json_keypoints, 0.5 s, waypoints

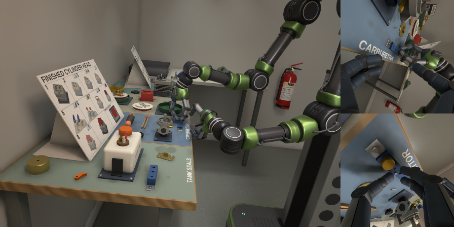R 604 -9 31, -12 43 -89, -85 42 32, 11, tips 0 -15 146, 12 13 146, -12 13 146. L 550 113 64, 48 -77 -41, 29 -31 91, 53, tips 0 36 133, 12 -34 134, -12 -34 134. Base. Camera 607 1033 426, 4 -94 -34, -99 -7 9
{"right": {"points": [618.2, -61.1, 138.4, 616.9, -15.5, 26.3, 590.5, -2.4, 36.2], "thumb": [0.0, -15.1, 145.6], "index": [11.5, 13.3, 146.3], "middle": [-11.5, 13.0, 146.3]}, "left": {"points": [492.8, 206.3, 113.3, 560.8, 102.3, 96.6, 539.9, 124.7, 30.6], "thumb": [0.0, 35.5, 132.6], "index": [11.5, -34.3, 134.0], "middle": [-11.5, -34.4, 134.0]}, "base": [0.0, 0.0, 0.000]}

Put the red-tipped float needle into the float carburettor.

{"right": {"points": [618.6, -58.7, 168.2, 623.1, -15.8, 54.2, 586.2, 2.7, 68.0], "thumb": [0.0, -20.7, 145.6], "index": [11.5, 20.3, 146.7], "middle": [-11.5, 20.3, 146.3]}, "left": {"points": [493.3, 206.6, 113.9, 561.3, 102.6, 97.3, 540.4, 125.0, 31.1], "thumb": [0.0, 35.4, 132.7], "index": [11.5, -34.5, 134.0], "middle": [-11.5, -34.1, 134.1]}, "base": [0.2, -0.4, 0.000]}
